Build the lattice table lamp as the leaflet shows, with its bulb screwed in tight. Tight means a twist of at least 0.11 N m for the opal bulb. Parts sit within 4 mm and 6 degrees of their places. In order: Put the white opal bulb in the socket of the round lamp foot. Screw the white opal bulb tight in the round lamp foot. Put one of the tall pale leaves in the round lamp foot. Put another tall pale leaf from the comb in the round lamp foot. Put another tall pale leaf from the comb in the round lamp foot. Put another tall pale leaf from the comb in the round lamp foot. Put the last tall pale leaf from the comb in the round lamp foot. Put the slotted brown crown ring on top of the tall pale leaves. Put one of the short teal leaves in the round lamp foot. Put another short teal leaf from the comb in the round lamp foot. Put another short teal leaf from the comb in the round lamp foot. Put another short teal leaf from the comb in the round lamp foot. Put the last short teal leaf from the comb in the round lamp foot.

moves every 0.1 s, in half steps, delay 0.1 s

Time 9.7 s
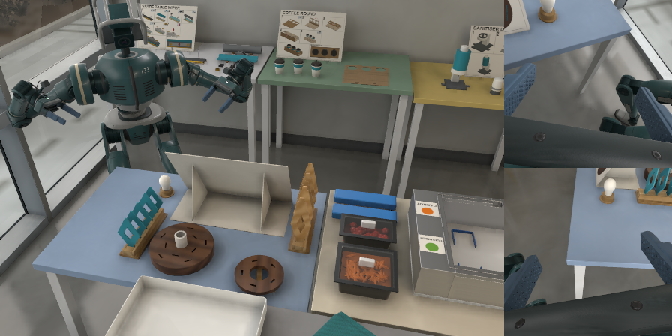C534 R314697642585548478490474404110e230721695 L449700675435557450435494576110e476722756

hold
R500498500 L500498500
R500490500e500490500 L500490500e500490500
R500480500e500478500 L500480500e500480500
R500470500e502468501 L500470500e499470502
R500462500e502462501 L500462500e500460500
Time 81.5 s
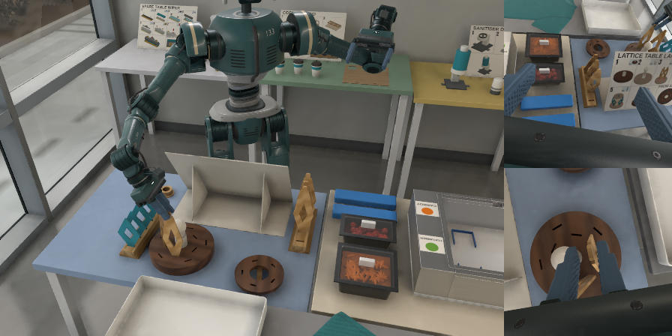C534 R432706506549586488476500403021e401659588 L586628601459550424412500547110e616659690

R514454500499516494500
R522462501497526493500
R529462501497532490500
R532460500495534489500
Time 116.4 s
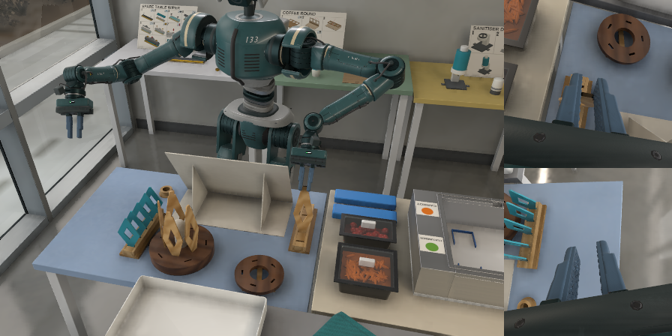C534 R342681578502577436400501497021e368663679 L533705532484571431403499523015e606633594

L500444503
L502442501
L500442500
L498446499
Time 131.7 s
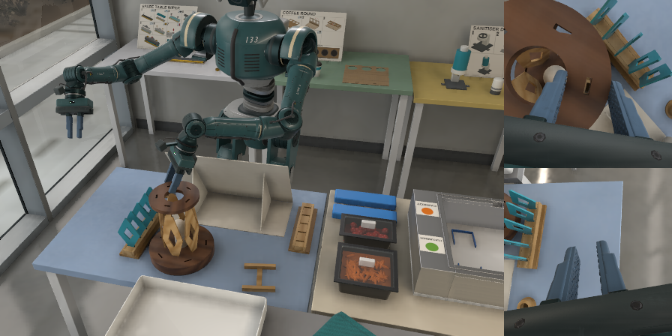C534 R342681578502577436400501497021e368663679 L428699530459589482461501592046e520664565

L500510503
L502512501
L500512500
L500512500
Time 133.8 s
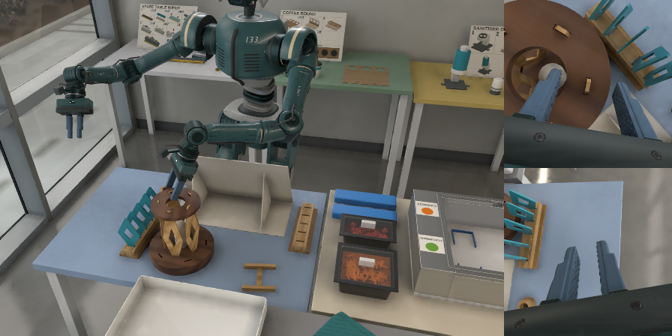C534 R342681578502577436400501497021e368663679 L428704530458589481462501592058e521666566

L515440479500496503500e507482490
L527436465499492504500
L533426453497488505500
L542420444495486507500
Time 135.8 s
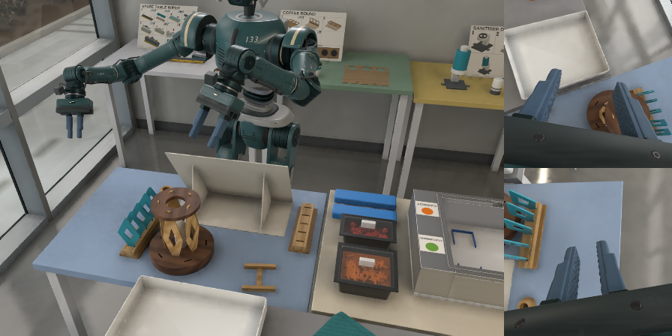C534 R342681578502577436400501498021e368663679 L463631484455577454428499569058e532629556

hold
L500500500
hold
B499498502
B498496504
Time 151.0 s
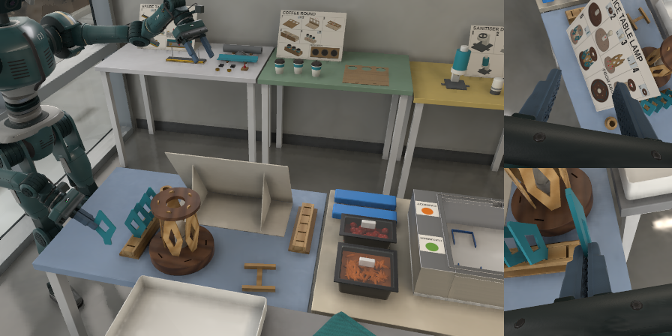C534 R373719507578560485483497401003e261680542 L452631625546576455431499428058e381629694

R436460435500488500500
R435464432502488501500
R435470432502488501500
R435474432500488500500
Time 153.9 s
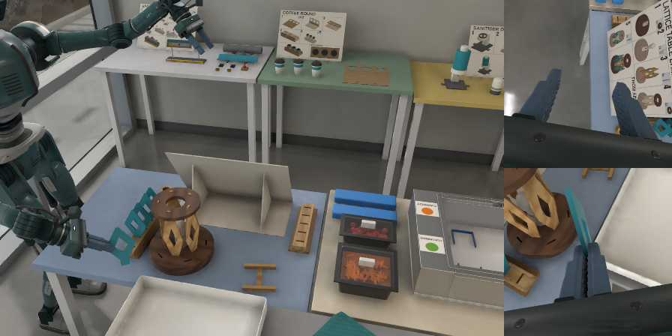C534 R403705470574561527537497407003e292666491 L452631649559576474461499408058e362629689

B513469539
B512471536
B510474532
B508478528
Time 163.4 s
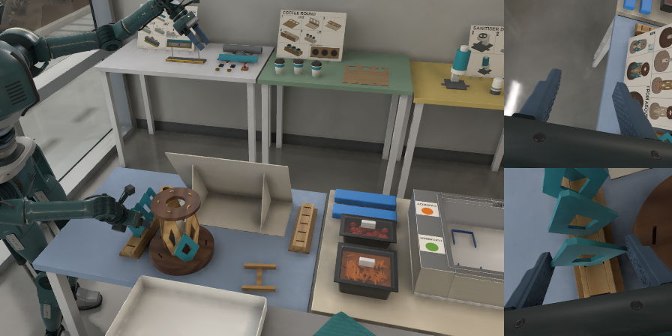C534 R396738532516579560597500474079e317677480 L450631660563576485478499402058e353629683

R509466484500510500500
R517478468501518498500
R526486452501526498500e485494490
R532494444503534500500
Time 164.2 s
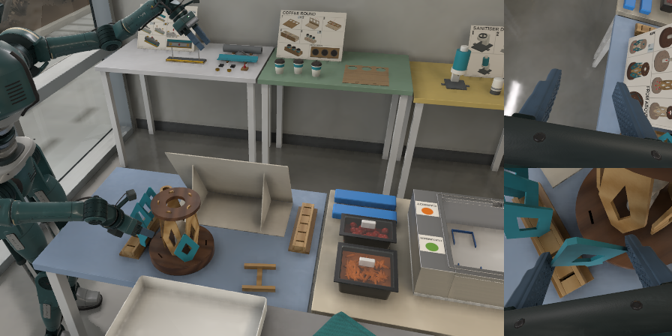C534 R407730514537578551581500441079e314672475 L450631660563576485478499402058e353629683

R560510474501530498500
R553508481500524497500
R542504483500520497500
R524502490
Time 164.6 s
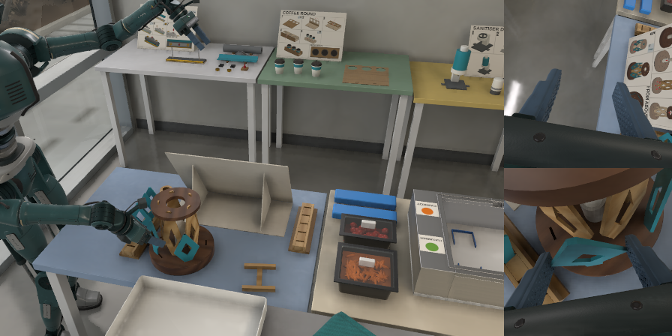C534 R418731508547577544568500427079e318674478 L450631660563576485478499402058e353629683

hold
hold
hold
R500502500
R500506500500502500500
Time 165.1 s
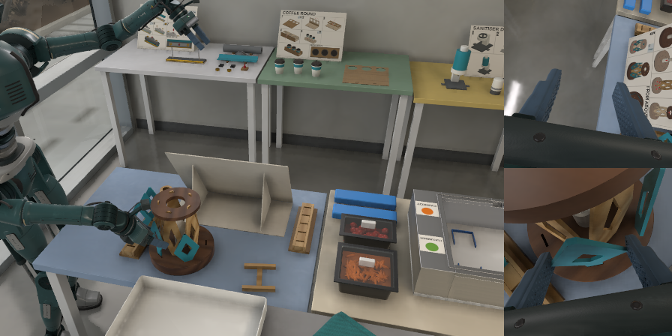C534 R421731507549576542565499424079e320674479 L450631660563576485478499402058e353629683

R499508502
R499510502
R500512500
R500512500
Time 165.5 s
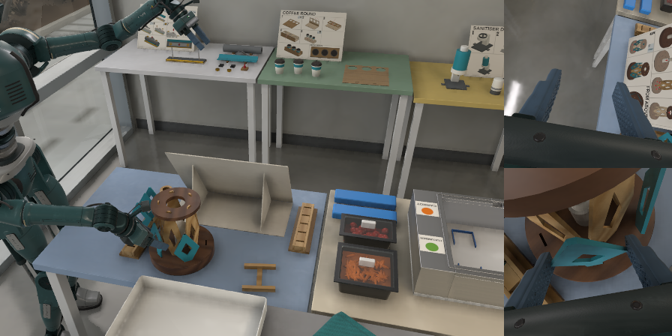C534 R421733507550576541564500423079e320675480 L450631660563576485478499402058e353629683

R500512500
R500512500
R500512500
R500512500
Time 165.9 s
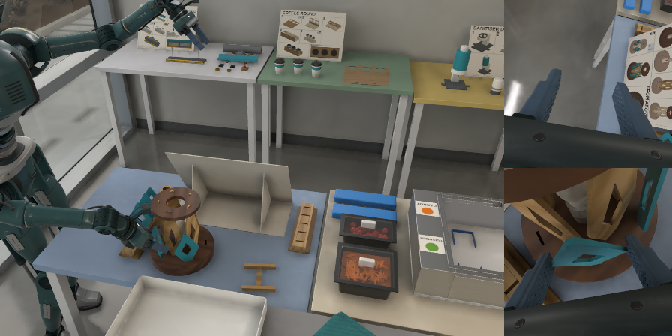C534 R421736507550576541564500423079e320676481 L450631660563576485478499402058e353629683

R500512500
R500512500
R500510500
R500510500
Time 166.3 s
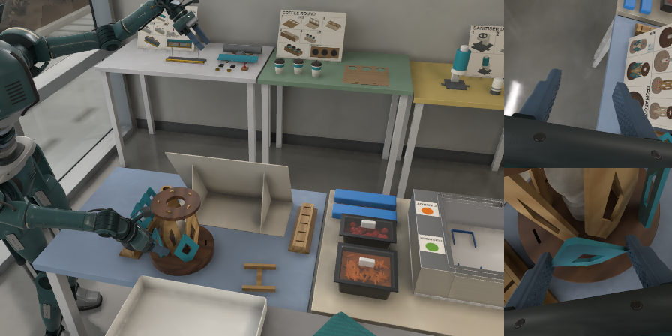C534 R421738507550576541564500423079e321677482 L450631660563576485478499402058e353629683

hold
hold
R498504499502500501514
R498504499502500501511
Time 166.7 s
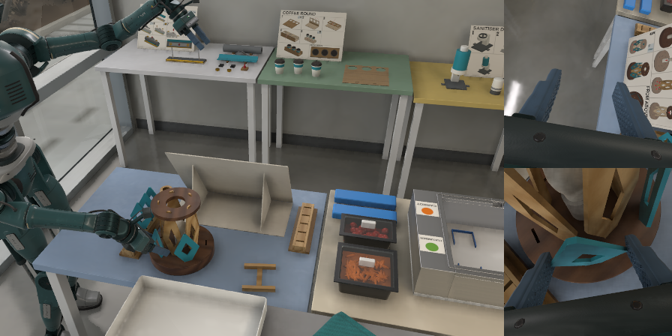C534 R421739507550576541564500423079e321677483 L450631660563576485478499402058e353629683

R500502500500500500500
hold
hold
R493488493
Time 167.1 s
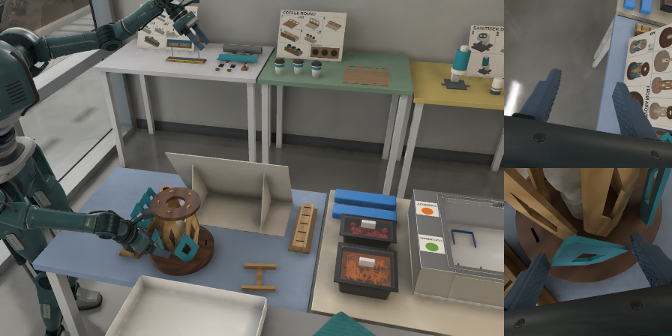C534 R421740507550576542564500423090e321678483 L450631660563576485478499402058e353629683

R480468483
R467458481500496500500
R460460491500490500500
R451464507499482502500
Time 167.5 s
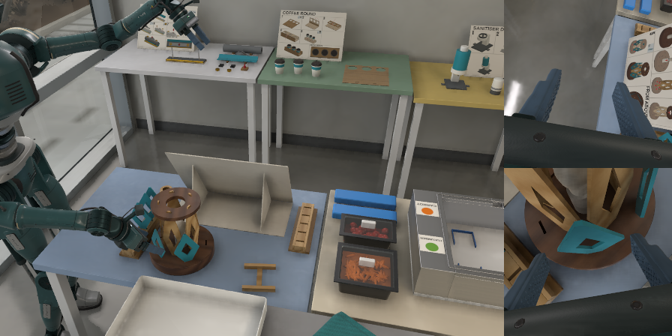C534 R417734505549576542565500424090e316674478 L450631660563576485478499402058e353629683

R444468524498474503505
R440468536498468503500
R443470546498464503503
R456472555498462503500
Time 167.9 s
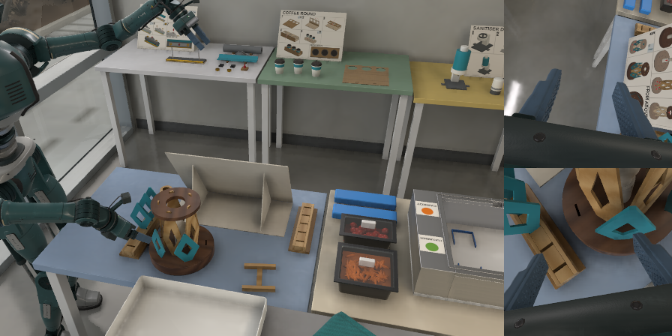C534 R405727509541578548577500436095e310669471 L450631660563576485478499402058e353629683

R469478561498464503500
R479480564498464503500
R485484560499466502500
R487492552499472502500
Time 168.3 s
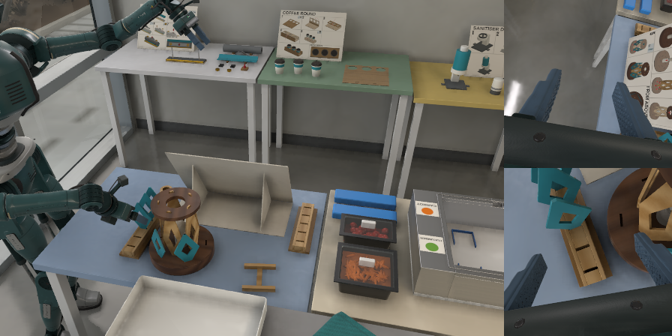C534 R398721523523580556593500462098e312668471 L450631660563576485478499402058e353629683

R492502543499480502500
R496506527500488500500
R499504512
hold
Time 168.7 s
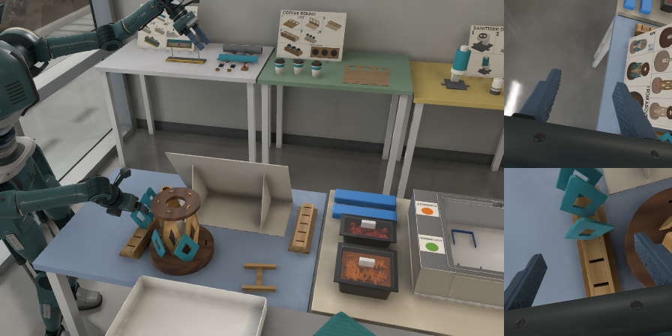C534 R396721530515580558597500474098e316670475 L450631660563576485478499402058e353629683

hold
R500504503
R504524515
R508550527500500500496
R511566540
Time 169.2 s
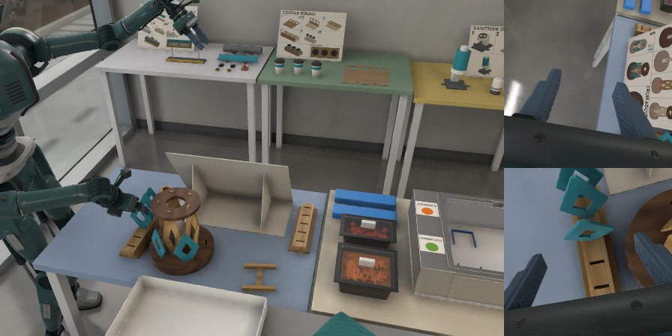C534 R396723532515580558597500475098e317671476 L450631660563576485478499402058e353629683

R512570542
R509558536
R507540522498502499500
R504520512
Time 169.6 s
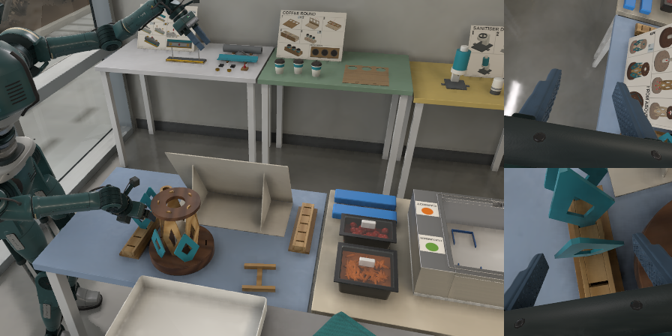C534 R398737540515580559597500475094e321678483 L450631660563576485478499402058e353629683

hold
hold
R501500498500500500460
R501500498500500500460
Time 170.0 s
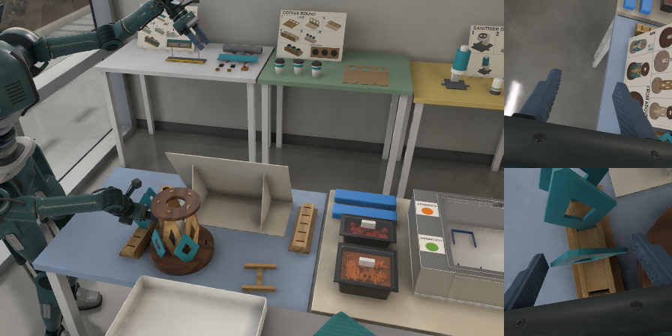C534 R399740542516580558597500474094e321680485 L450631660563576485478499402058e353629683

R500500500500500500460
R500500500500500500460
R500500500500500500490
R500500500500500500490
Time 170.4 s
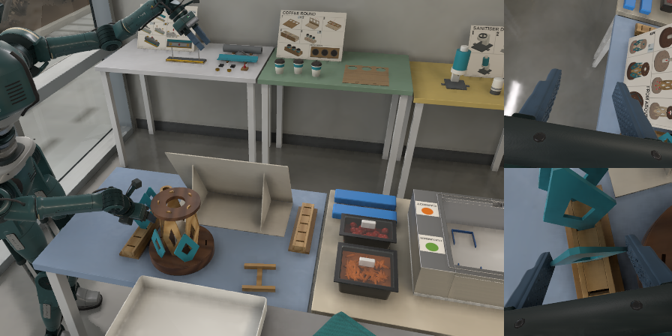C534 R399740542516580558597500474079e321680485 L450631660563576485478499402058e353629683

R500500500500500500490
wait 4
R500474500
R501450498500502500500
R502442494500508500500
R501452488500516500500
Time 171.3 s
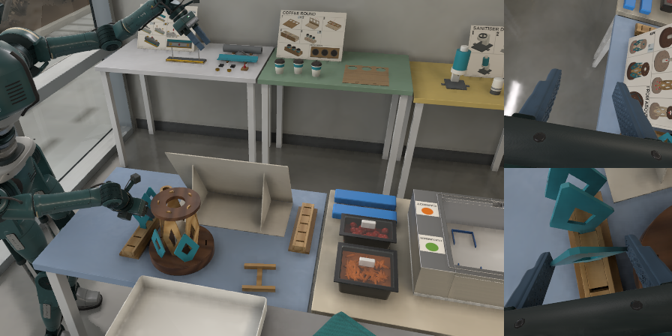C534 R399733541517580558596500473079e321678483 L450631660563576485478499402058e353629683

R503454482500524500500
R503456475499532502500e477484474
R504456473499536502500
R505458472499536502500
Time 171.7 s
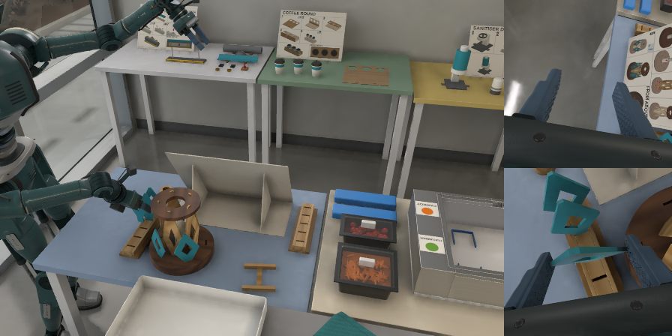C534 R400723537527581553589500454079e317674477 L450631660563576485478499402058e353629683

R508460471500536500500
R508460471500538500500
R509458470499538502500
R509458470499536502500
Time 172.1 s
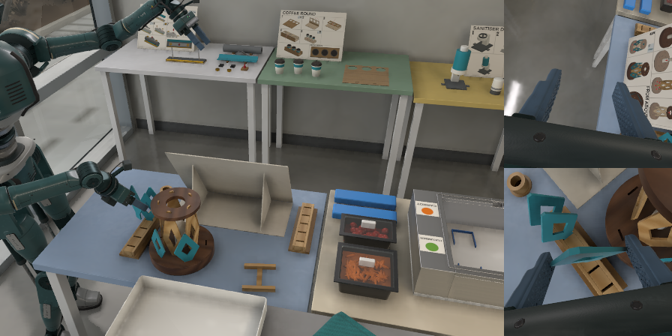C534 R401714531540581543573500432079e313669472 L450631660563576485478499402058e353629683

R512456469500538500500
R513458468500538500500
R515456469499538502500
R516456467499538502500
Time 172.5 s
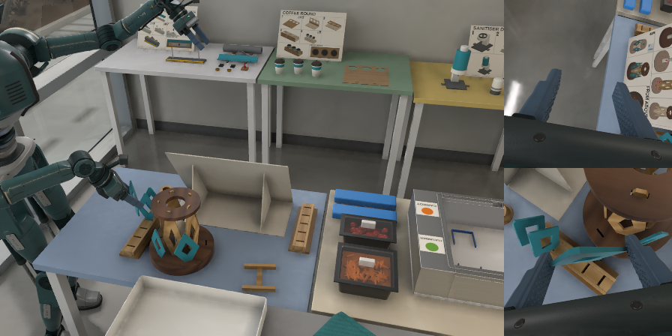C534 R404705524550581530551500414079e311665469 L450631660563576485478499402058e353629683

R517454465500538500500
R518454464500538500500
R518452464500538500500
R521452463500538500500
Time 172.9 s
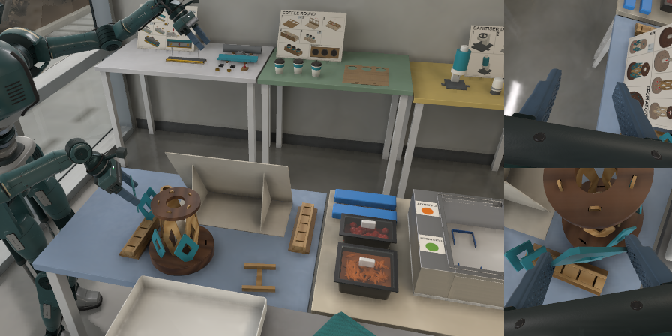C534 R407695517556581515525500403079e313663469 L450631660563576485478499402058e353629683

R520450461498536499500
R517452458498536499500
R516450457500538500500
R516450457500538500500
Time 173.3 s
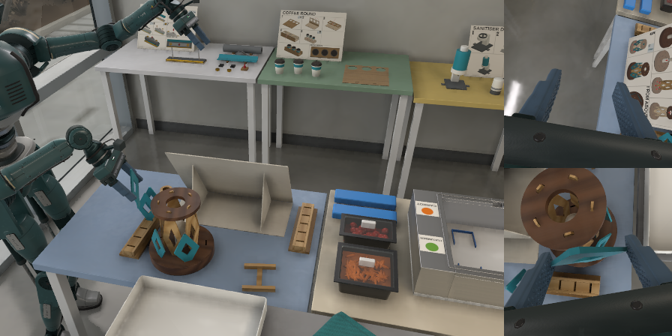C534 R411685508558581499498500400079e317662470 L450631660563576485478499402058e353629683

R516448457498538499500
R516450457498538499500
R514448456498538499500
R513448453500538497500
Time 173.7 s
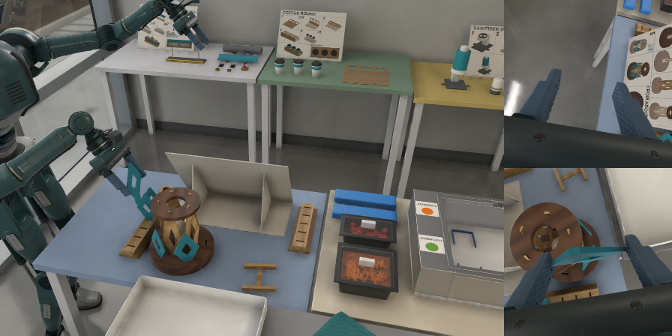C534 R414673499556581482470500405079e324660472 L450631660563576485478499402058e353629683

R512450455500536497500
R511450456498536499500e531466508
R509452460498534499500e528456502
R507456463500532500500e525458503
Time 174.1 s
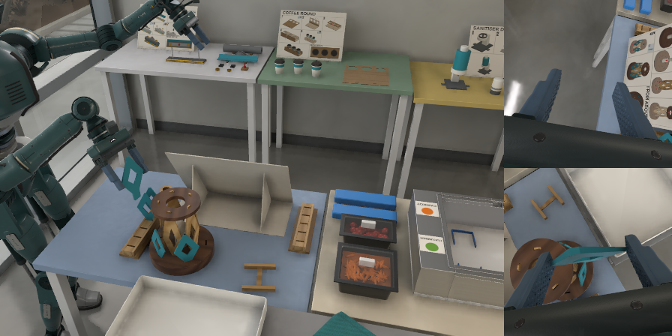C534 R417664490551580469448500415079e330655475 L450631660563576485478499402058e353629683

R504468473500526500500e519468504
R503476482500518500500e513474502
R501488491498508499500
hold
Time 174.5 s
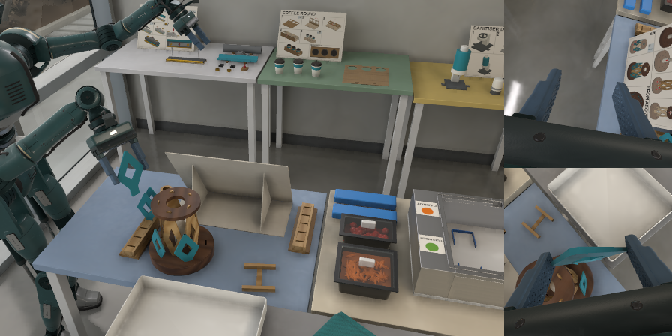C534 R418656484544580460433500426079e334648475 L450631660563576485478499402058e353629683

R500500500500500500500
hold
hold
B500501499
B499504498
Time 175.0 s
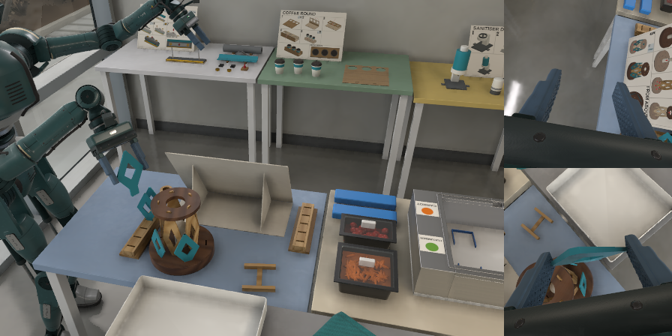C534 R418656484544580459432500427079e335647475 L450631660563576485478499402058e353629683

B498506497
B498509496
B498511495
B497513493
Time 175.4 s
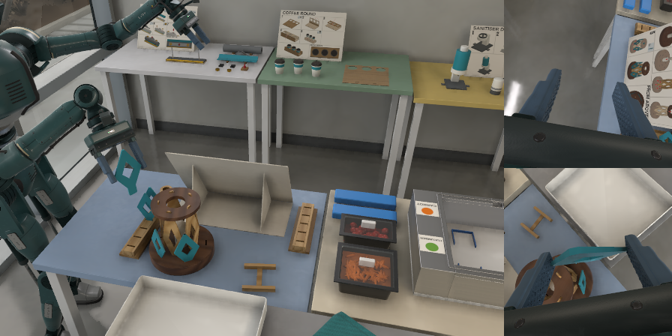C534 R416656485544580459431500427079e333647477 L449631661563576484477499403058e353629684

B496515492
R500500500 B496518490
B495521489
B495523488
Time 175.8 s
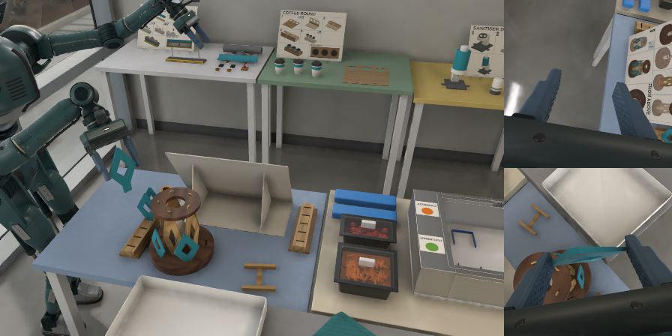C534 R412656488543580458430500429079e329647482 L449631663562576483475499403058e354629689

B494524488
B494526487
B494528485
B493530484
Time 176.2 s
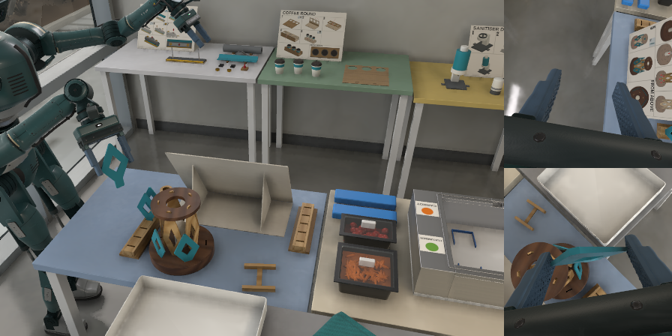C534 R404656494541580456427500432079e322647490 L449631667562576480471499404058e354629696

B493531484
B492533483
B492535482
B492536481
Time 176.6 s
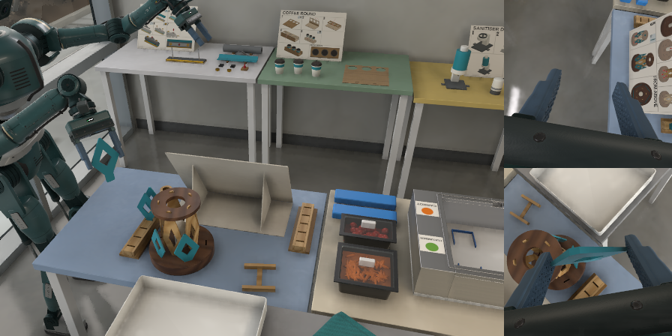C534 R396656501539580454423500436079e313647501 L449631672561576477466499406058e356629705

B492537481
B492538480
B491539480
B491540479
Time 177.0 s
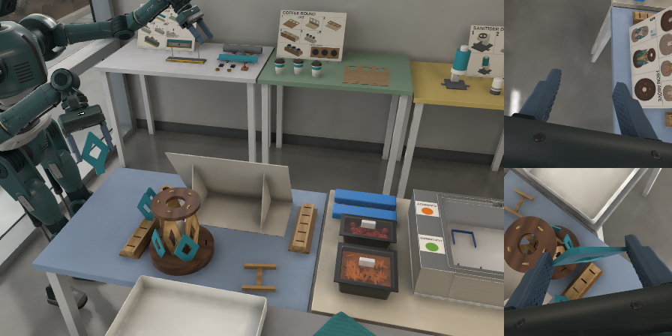C534 R386656510536580452420500440079e304647515 L450631678559576474461499408058e358629716

B491541479
B491541479
B491540479
B491541479
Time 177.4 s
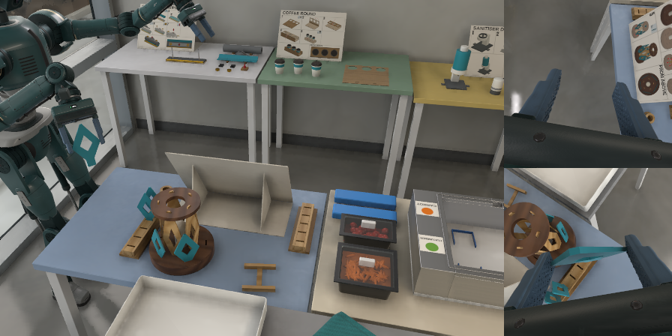C534 R377656520533580450416500445079e295647530 L450631684557576470455499411058e362629728

B491541479
B491541479
B491540479
B491541478
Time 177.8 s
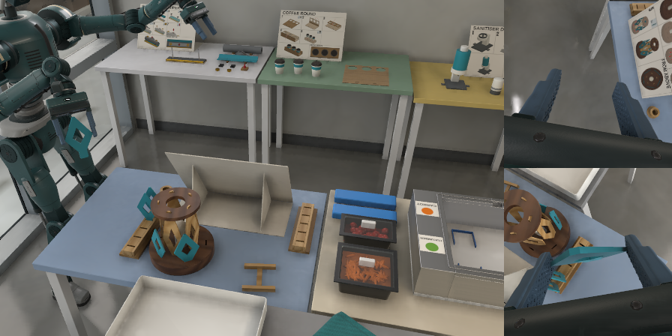C534 R369656530530580448413500450079e287647546 L451631689556576467450499413058e366629739

B491540479
B491539480
B491537481
B492537481
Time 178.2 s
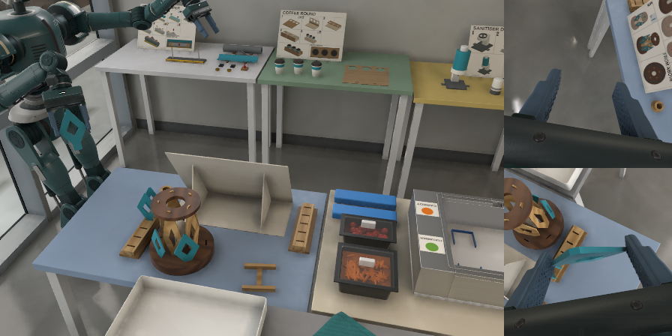C534 R359656542526580446410500456079e280647563 L453631696553576463444499417058e370629750

B492536481
B492534482
B493532483
B493531484
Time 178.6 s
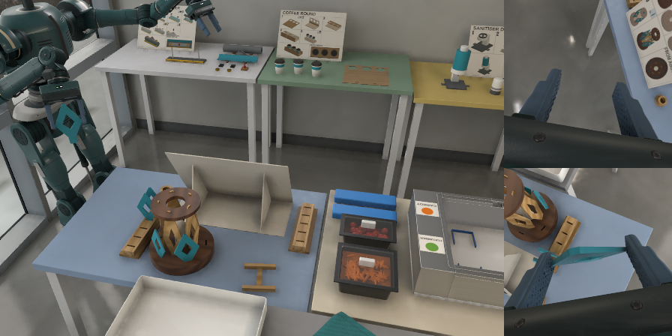C534 R353656553523580445408500461079e274647578 L455631700551576460440499420058e375629760

B493529485
B494528486
B494526487
B494524488
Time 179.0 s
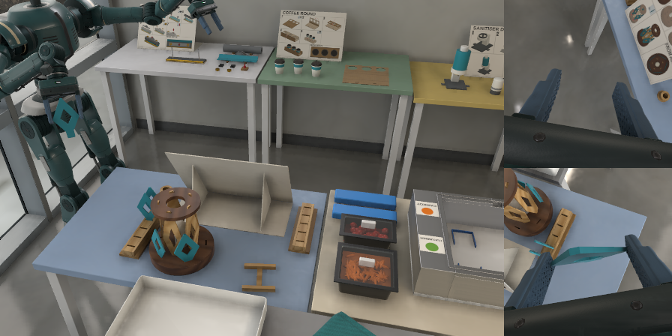C534 R348656562521580444406500466079e270647590 L456631705549576458436499423058e380629767

B495522488
B496519489
B496517491
B496515493
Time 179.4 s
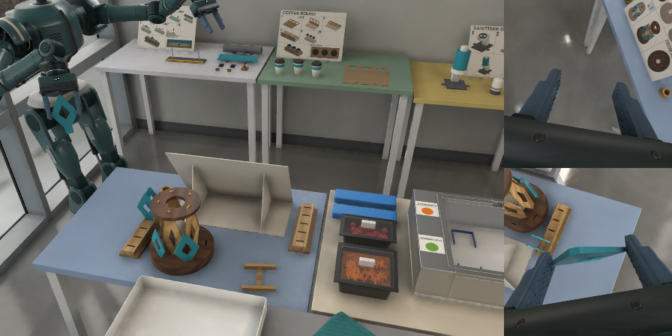C534 R344656568519580443405500469079e268647600 L457631707548576456434499425058e383629773

B497513494
B498511494
B498508495
B499505497
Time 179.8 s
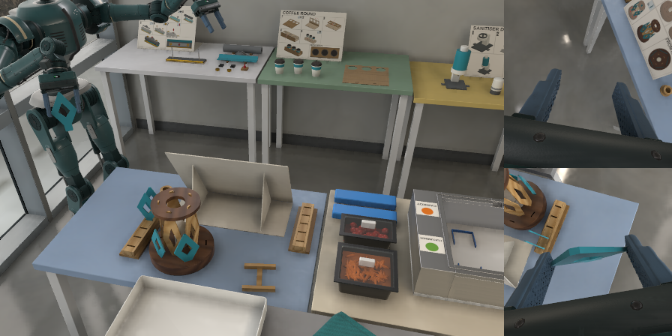C534 R343656572518580443404500470079e266647605 L458631709547576455432499426058e385629776

hold
B501501499
B504503498
B508505497
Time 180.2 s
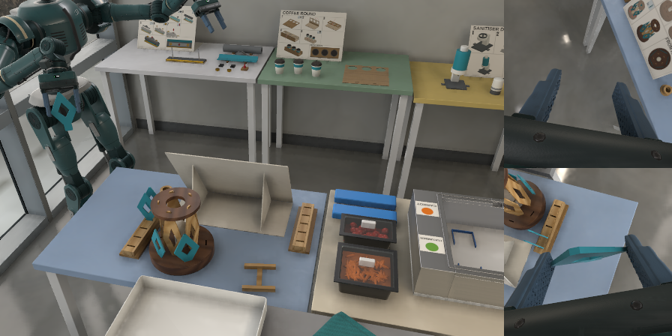C534 R342656572518580443404500471079e266647607 L458631709547576455432499427058e386629777

B513508495
B518511493
B523513491
B528515489
